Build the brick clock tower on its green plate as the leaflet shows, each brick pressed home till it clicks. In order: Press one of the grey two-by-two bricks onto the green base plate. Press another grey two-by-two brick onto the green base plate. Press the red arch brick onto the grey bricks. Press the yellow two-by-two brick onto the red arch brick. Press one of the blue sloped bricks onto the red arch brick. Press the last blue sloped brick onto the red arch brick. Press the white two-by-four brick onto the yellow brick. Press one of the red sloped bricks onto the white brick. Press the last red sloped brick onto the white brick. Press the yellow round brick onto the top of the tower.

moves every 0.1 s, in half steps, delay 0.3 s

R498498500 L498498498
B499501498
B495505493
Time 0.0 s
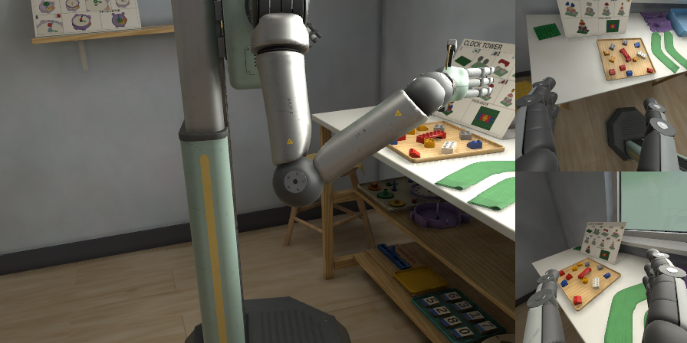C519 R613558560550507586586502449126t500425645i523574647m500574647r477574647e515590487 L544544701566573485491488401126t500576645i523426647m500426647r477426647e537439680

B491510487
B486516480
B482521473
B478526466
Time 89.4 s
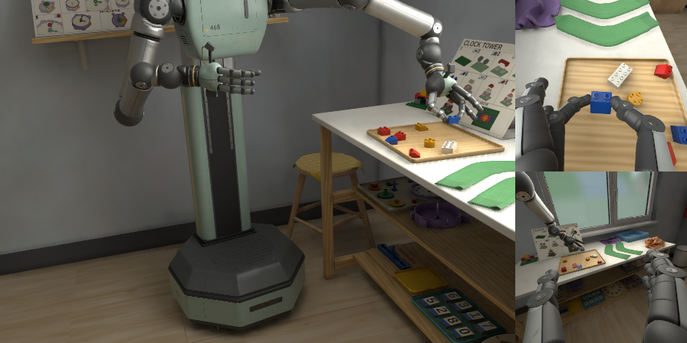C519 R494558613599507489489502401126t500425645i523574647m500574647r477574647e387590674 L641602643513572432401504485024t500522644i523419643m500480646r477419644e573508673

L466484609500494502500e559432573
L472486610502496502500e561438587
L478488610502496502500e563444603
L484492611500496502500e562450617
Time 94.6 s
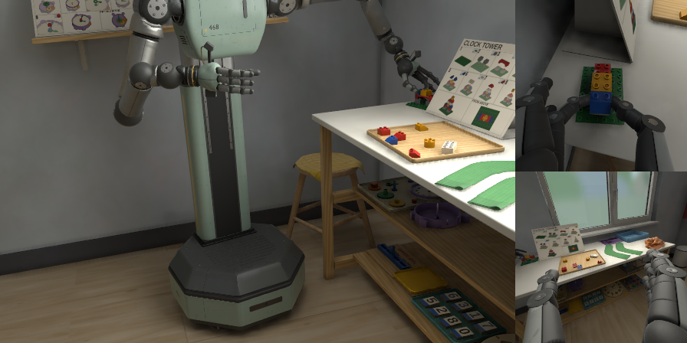C519 R493558613599507489489502401126t500425645i523574647m500574647r477574647e387590674 L657609775533571438409506459024t500521643i523423645m500479646r477422645e600507780

L498502500t500501500m500501500
L498500500m500500501
Lm500500499
L498496500t500500499m500500499
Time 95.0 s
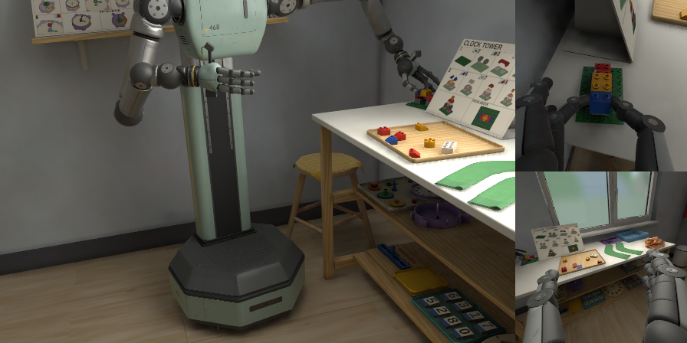C519 R493558613599507489489502401126t500425645i523574647m500574647r477574647e387590674 L657609775532572438409505458025t500521644i523423645m500479646r477422645e600506779

L496486498t500503500i500498499m500498499r500498499
L495476493t500508500i500491495m500493500r500491496
L486464478502496500500t500511501i500486492m500492500r500484491e505446474
L476456457504490502500t500507501i500486492m500494500
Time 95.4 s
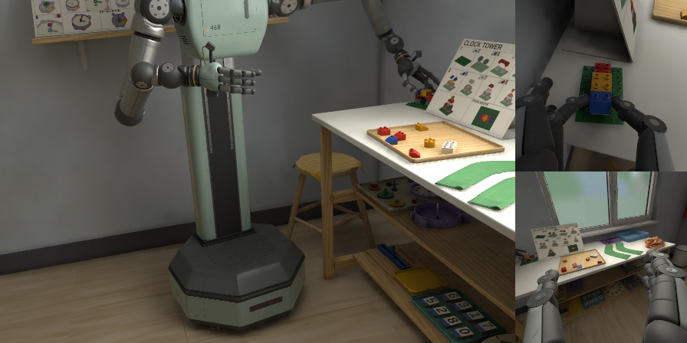C519 R494558613599507489489502401126t500425645i523574647m500574647r477574647e387590674 L657609774532572439409504458029t500523644i523423645m500476646r477422645e600505779

L467456432510482505500i500487492m500498500r500487491
L457466413513476507500i500490493r500491494
L452474402515474510500i500491493r500493495
L450484402515474512500i500493495r500494496
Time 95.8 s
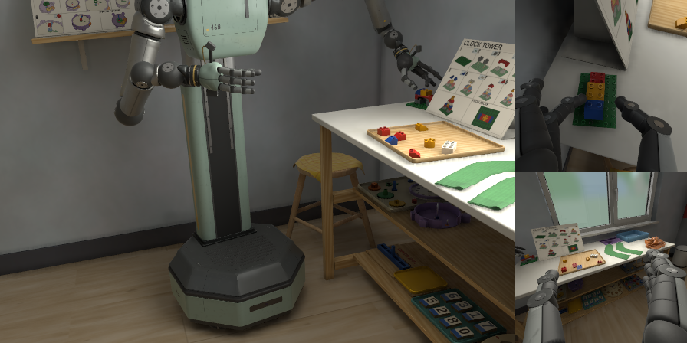C519 R494558614599507489489502401126t500425645i523574647m500574647r477574647e387590674 L655603769534573441411505455044t500531644i523411639m500469646r477410638e602494773

L450490402513474511500e473426409
L450494404513474513500e469436412
L452494406511474513500r500499499
L452496404511474513500i500498498
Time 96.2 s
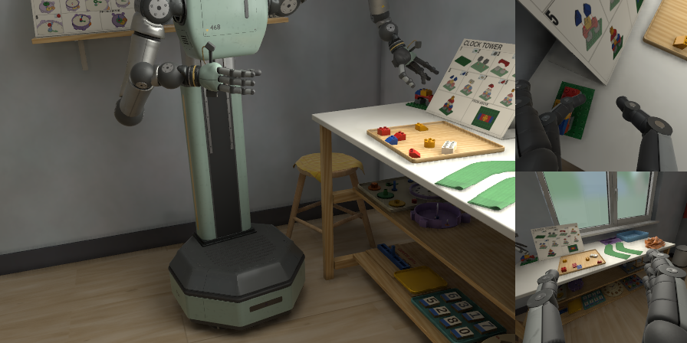C519 R494558613599507489489502401126t500425645i523574647m500574647r477574647e387590674 L646597749539581456421505439045t500532645i523399631m500469646r477400631e599472751

L452500402513472513500
L454502403513472513500e452474398
L454504407511474513500
L456502407508472515500e441494391
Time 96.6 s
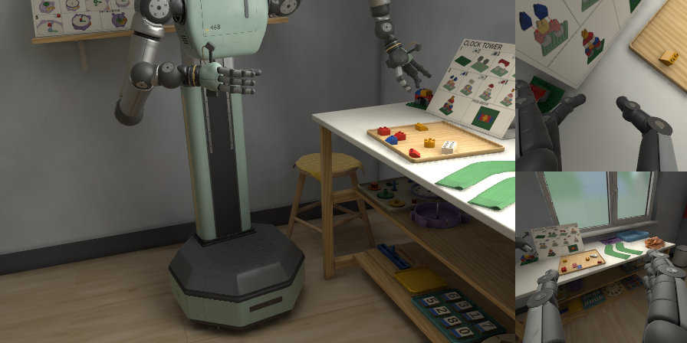C519 R494558613599507489489502401126t500425645i523574647m500574647r477574647e387590674 L636596729538588471434504425045t500532645i523399631m500469646r477398629e592460731

L456504407508472515500e426510367
L454506403506472515500e414524362
L454508401506472517500e409534374
L454510405504472517500e410542396
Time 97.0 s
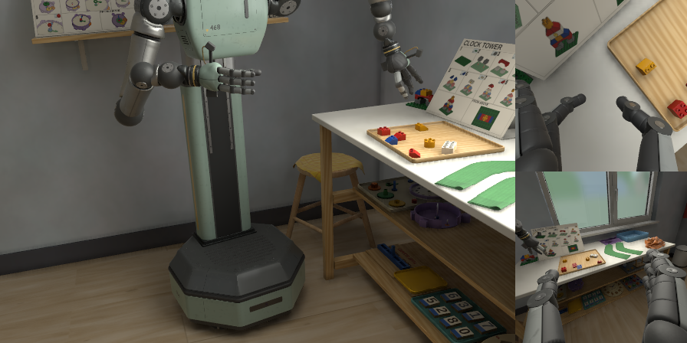C519 R494558613599507489489502401126t500425645i523574647m500574647r477574647e387590674 L627597707533593486450504413045t500532645i523399631m500469646r477398629e581456708

L456512407504472517500e419544415
L458512407502472516500e431544432
L458512405502474516500e443546446
L458514407502474518500e455552455
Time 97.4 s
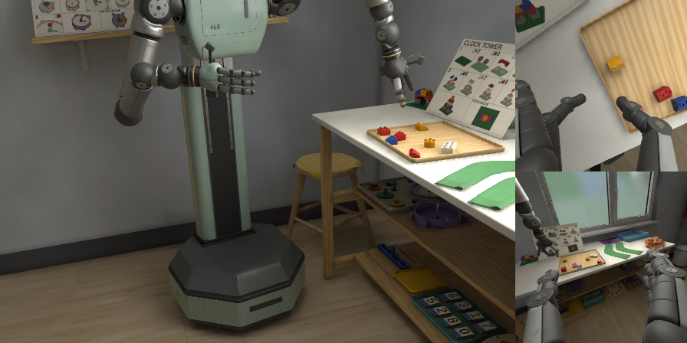C519 R494558613599507489489502401126t500425645i523574647m500574647r477574647e387590674 L617600686523597497469504405045t500532645i523399631m500469646r477398629e561463681

L458516407500472518500e468554462
L459520411498472516500e481554470
L466520424498474516500e496550479
L474518441498476516500e509546487
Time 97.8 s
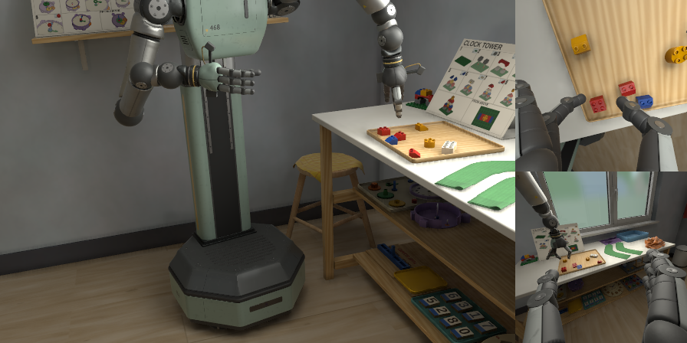C519 R493558613599507489489502401126t500425645i523574647m500574647r477574647e387590674 L607603665511599503488504401045t500532645i523399631m500469646r477398629e548473668

L484514462499482512500e513534493
L490512481497490508500e512522497
L497506494498496504500
hold
